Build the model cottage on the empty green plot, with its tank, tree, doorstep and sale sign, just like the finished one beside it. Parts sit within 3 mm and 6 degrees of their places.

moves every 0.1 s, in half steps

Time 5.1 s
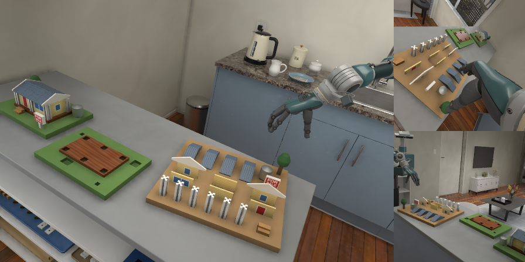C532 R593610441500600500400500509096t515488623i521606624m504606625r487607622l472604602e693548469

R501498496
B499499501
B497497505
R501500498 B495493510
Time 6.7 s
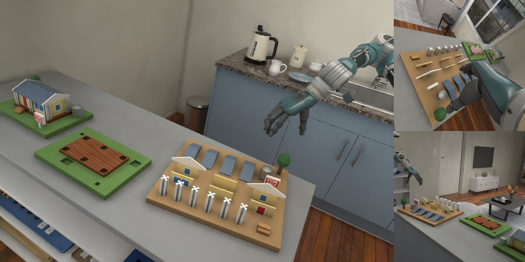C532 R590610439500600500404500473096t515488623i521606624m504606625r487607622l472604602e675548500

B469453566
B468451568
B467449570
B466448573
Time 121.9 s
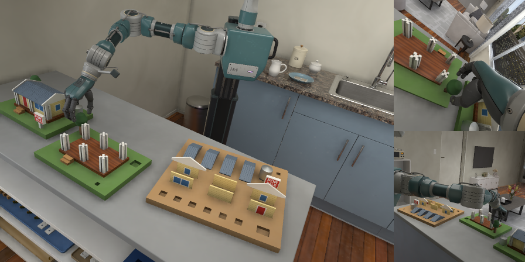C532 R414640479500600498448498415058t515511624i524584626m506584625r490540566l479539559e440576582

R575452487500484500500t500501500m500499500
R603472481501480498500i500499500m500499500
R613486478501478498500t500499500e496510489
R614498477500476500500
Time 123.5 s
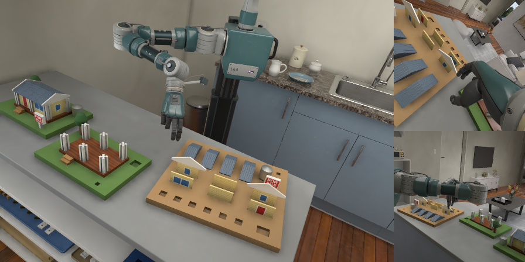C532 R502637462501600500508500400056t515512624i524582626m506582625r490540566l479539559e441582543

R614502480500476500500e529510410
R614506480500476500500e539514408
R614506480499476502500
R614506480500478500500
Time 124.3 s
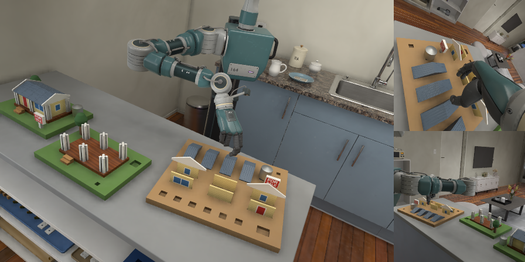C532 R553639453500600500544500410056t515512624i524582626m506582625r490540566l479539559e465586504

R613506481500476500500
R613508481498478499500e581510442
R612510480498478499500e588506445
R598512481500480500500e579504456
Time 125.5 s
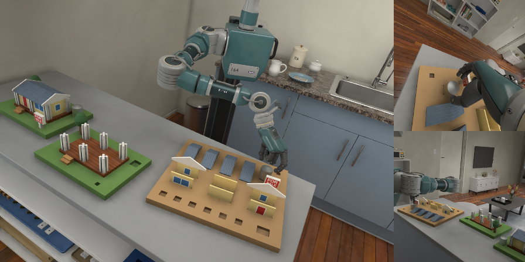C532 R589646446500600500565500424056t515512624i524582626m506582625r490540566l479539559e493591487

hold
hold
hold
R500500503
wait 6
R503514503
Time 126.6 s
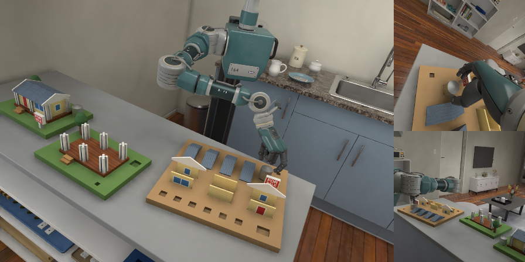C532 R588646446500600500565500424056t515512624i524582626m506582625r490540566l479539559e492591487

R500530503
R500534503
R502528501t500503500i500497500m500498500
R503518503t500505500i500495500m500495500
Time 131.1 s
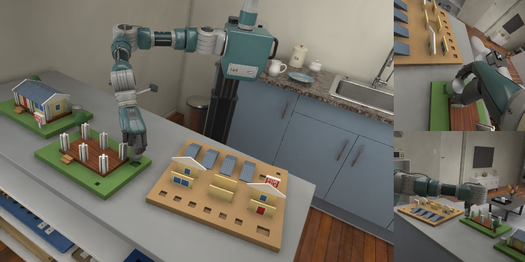C532 R471646445500600500550500414038t515519625i524571625m506572625r490541563l478540556e441584544

R503514503
R503506503
hold
R503500503
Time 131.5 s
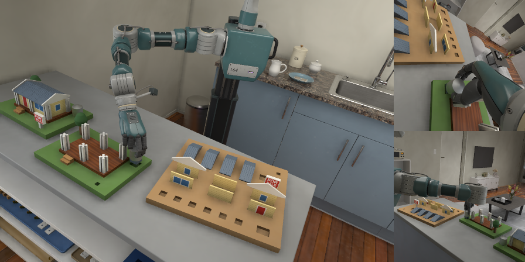C532 R471648445500600500550500414038t515519625i524571625m506572625r490541563l478540556e441584543

hold
hold
hold
hold
hold
R503496503
hold
hold
R502498501
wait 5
R503500503
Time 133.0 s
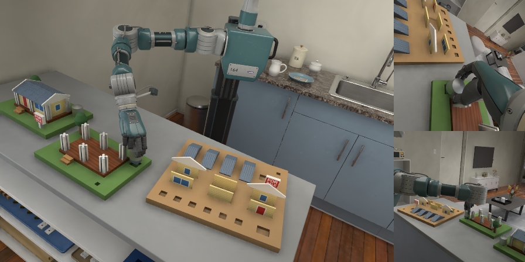C532 R471648445500600500550500414038t515519625i524571625m506572625r490541563l478540556e441584543

R504502501
R504506501500500503500
R504508501499500504500
R504508501499500504500
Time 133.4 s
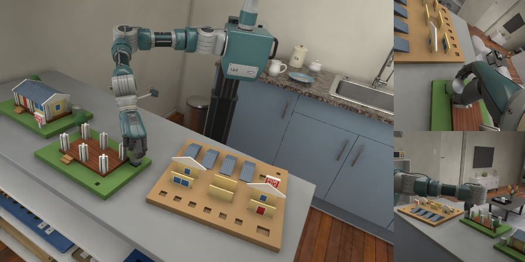C532 R472649445498600500550501414038t515519625i524571625m506572625r490541563l478540556e441584543

R502508501
R502510501
R503510503
R503508503
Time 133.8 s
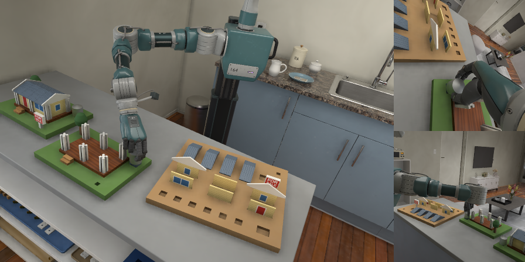C532 R472652444497600500550501414038t515519625i524571625m506572625r490541563l478540556e442585542

R503506503
R503504503
hold
hold
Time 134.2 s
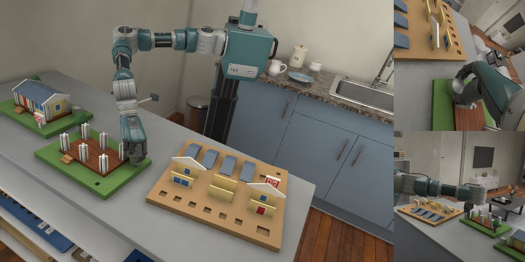C532 R472653444497600500550501414038t515519625i524571625m506572625r490541563l478540556e442585542

hold
R503500503t501502500i500499500
R502502501t500501500i500499500m500499500
Rt500499500i500501500m500501500
R503500503t500498500i500502500m500502500
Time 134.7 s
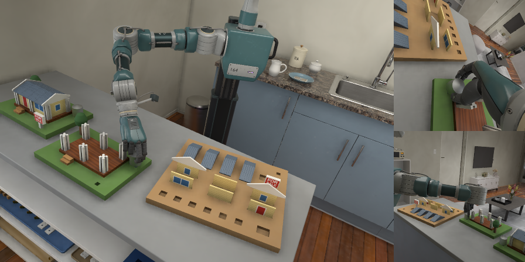C532 R472653444498600500550501414040t515518625i524572625m506573626r490541563l478540556e442585542

Rt500497500i500503500m500503500
Rt500497500i500503500m500504500
Rt500494500i500508500m500508500r500500501l500500501
Rr500500502l500500502
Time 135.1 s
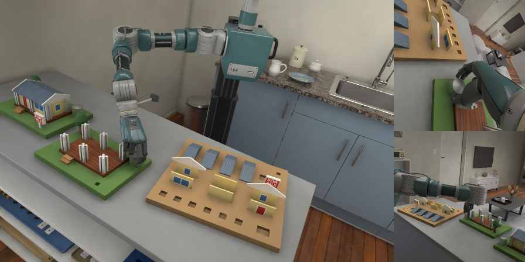C532 R472654444497600500550501414052t515513625i524579626m506580626r490541563l478540557e442585542

Rt500497500i500505500
Rr500500502
R502492501r500499501l500499501
R502482501t500501500
R507464501
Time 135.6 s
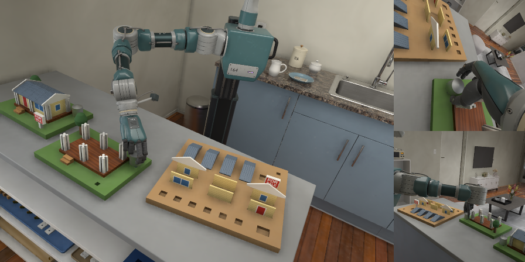C532 R471652444497600500550501414056t514511625i524581626m506582626r490540566l478539559e442585542

R516446500500502500500l501500501e497482503
R535436498500508500500t500503500i500496500m500495500
R568444493500514500500t500509500i500490500m500490500
R597460489500518500500t500511500i500488500m500487500
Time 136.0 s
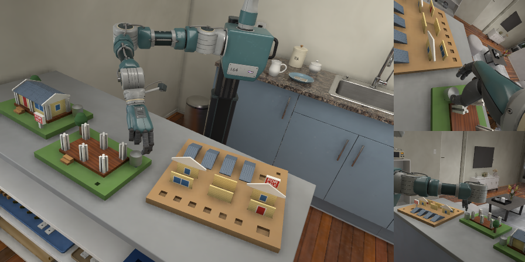C532 R479641444498600500545501411047t515515625i524577626m506577626r490540566l479539560e442582541

R612474486500522500500t500511500i500493500m500494500
R615486485500524500500t500505500i500494500m500494500
R617494487498524499500t500501499i500499499m500499499
R617498487500526497500t501503499i500497499m500496499r500500499l500500499
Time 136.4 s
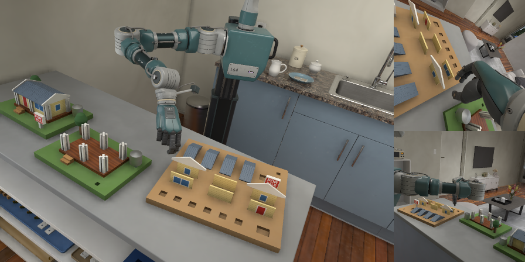C532 R499637441497600500532501405029t515524625i524568626m506568626r490540566l479539560e446583529

R615500488501526498500t500503500i500499500m500499500r500500501l500500499e542502420
R617502487500524500500t500502500r500500501l500499500
R617500487498524499500l500500501
R618502488498524499500
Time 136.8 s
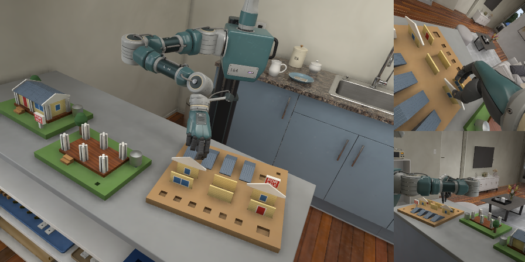C532 R527638437499600500513501401025t515527624i524567625m506567625r490540566l479539560e458584511

R615502488500524500500
R615500488500524500500e592506418
R617500487498524499500e596504426
R617500487498524499500e607510432
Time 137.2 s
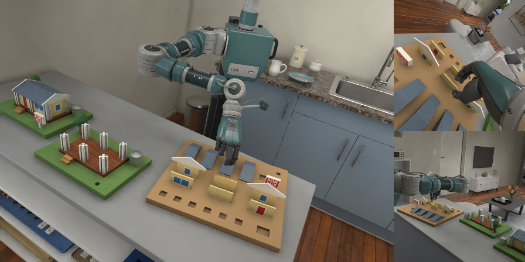C532 R551638434499600500495500400025t515527624i524567625m506567625r490540566l479539560e477586494

R615504488500524500500e613512440
R615502488500524500500e620506448
R615504488497524500500e621506459
R607506489497522500500e616508471
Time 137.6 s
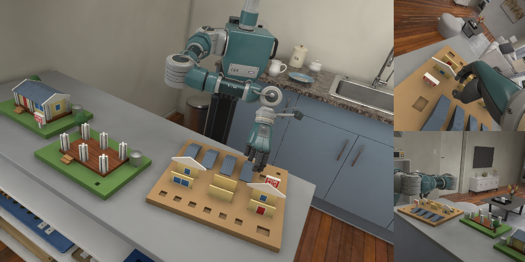C532 R576639432500600500477500403025t515527624i524567625m506567625r490540566l479539560e502588483

R587508491498518499500
R561512495500514500500
R530514498
R512514502
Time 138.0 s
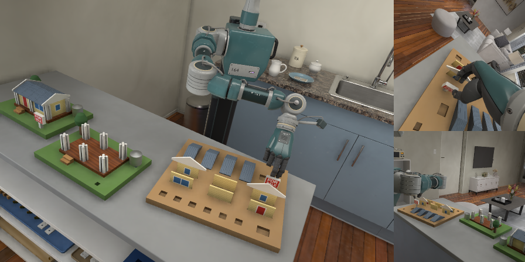C532 R589642430499600501467500406025t515527624i524567625m506567625r490540566l479539560e518590481

R502510501498500499500
R502506501
R502504501
hold
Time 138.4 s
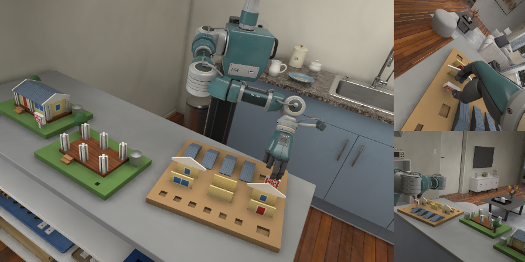C532 R590643430500600500467500406025t515527624i524567625m506567625r490540566l479539560e519591481

hold
hold
hold
hold
R500500503
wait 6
R500512503
R500526503497500500500
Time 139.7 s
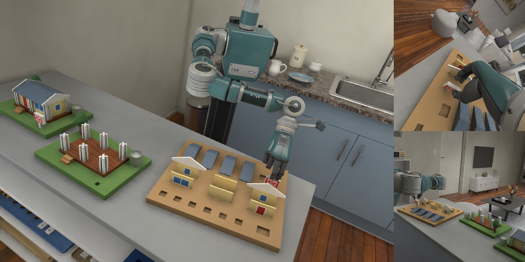C532 R589644430500600500467500406025t515527624i524567625m506567625r490540566l479539560e518592481

R502532501
R503528503t500503500i500497500m500497500
R503518503t500505500i500495500m500495500
R502510504i500495500m500495500
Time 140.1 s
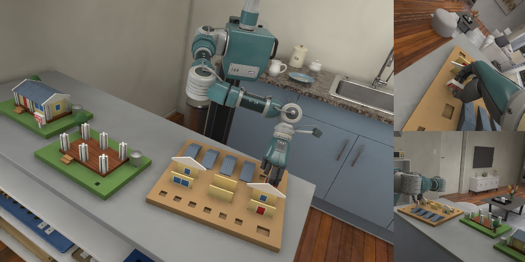C532 R589650430500600499467499406020t515529624i524564625m506564625r490540566l479539560e519595482

Rt500504500i500495500m500495500
R502500501t500504500i500495500m500495500
Rt500504500i500495500m500495500
Rt500504500i500495500m500495500
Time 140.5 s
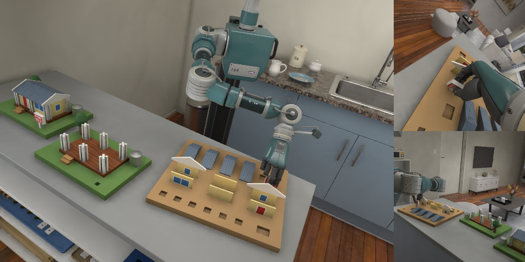C532 R589651430500600499467499406010t515533625i524558626m506558626r490540566l479539560e519595482

Rt500502499i500499499m500499499l500500499
Rt500503499i499499499m500499499r500500498l500500498
Rl500500498
Rr500500497l500500498
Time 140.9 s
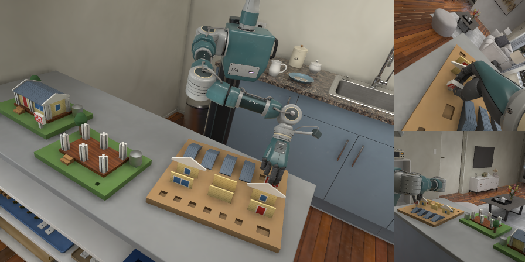C532 R589651430500600499467499406010t515533625i524558625m506558626r490540565l478539558e519595482

Rr500501498
hold
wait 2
R500494503
R500478503e501480496
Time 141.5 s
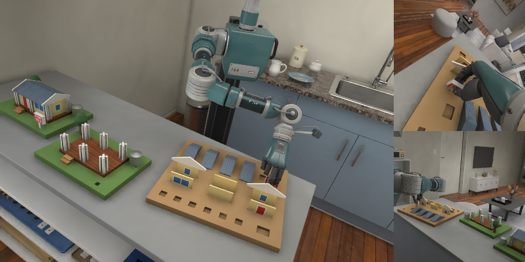C532 R589651430500600499467499406010t515533625i523558625m506558626r490541563l478539557e519595482

R497458500e497470495
R482440500e483470496
R460434498e462470500
R430442494500502500500e437470505
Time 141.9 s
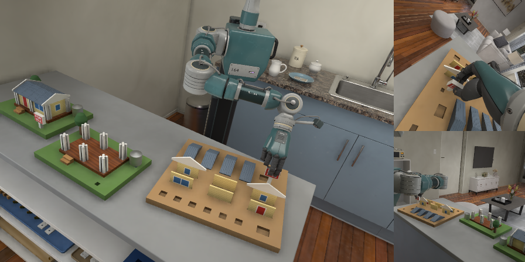C532 R587641430500600499467499406010t515533625i523558625m506558626r490541563l478539557e514589481

R405456493502504501500
R391472491503506500500
R387484490
R387494490500504500500e412494532
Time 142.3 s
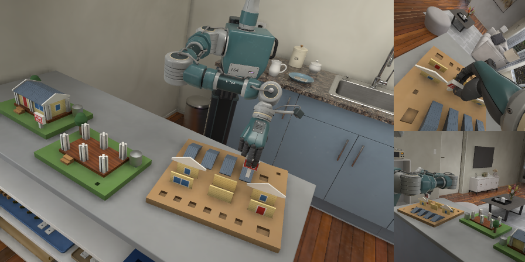C532 R563633427500600500464500407010t515533625i523558625m506558626r490541563l478539557e495586485

R388498492499504502500e416496537
R390500493499504502500e420498541
R388500492500506500500e426500543
R387500490e428498547
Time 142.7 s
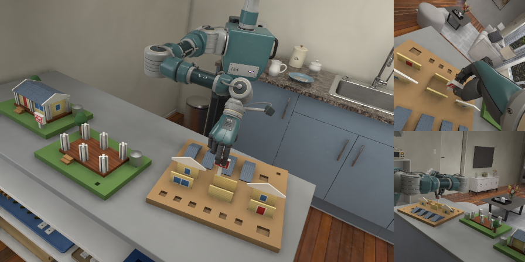C532 R539633425500600499461499408010t515533625i523558625m506558626r490541563l478539557e478585493

R388500492502504501500e437498546
R388498492502504501500e440494549
R390498490500506500500
R388500492
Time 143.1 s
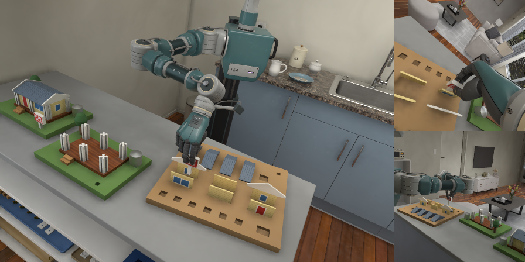C532 R514633422500600500458500409010t515533625i523558625m506558626r490541563l478539557e465584503

R388500492499504502500
R388500492499504502500
R388498492500506500500e468496539
R388498492500506500500e471494539
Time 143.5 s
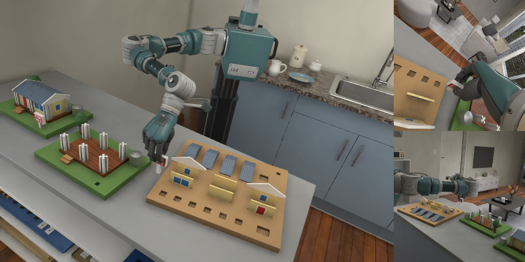C532 R490633419500600500455500411010t515533625i523558625m506558626r490541563l478539557e456584513

R388500492e476492532
R388502492499504502500
R388504492499506502500
R391516491
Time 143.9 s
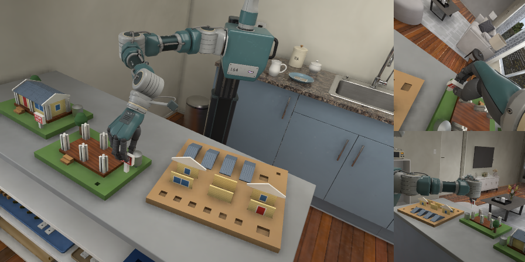C532 R466634417500600500452500412010t515533625i523558625m506558626r490541563l478539557e452583519

R395524492500504500500
R421534495
R450536498499502502500
R479532501
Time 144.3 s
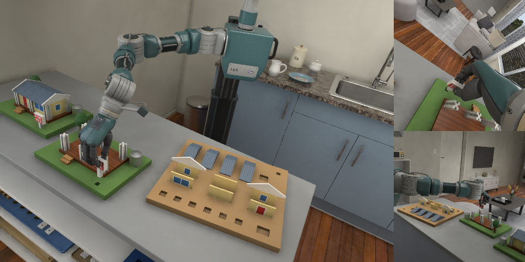C532 R448641415500600500450500413010t515533625i523558625m506558626r490541563l478539557e452586520

R494522501
R503514503
R503508503
hold
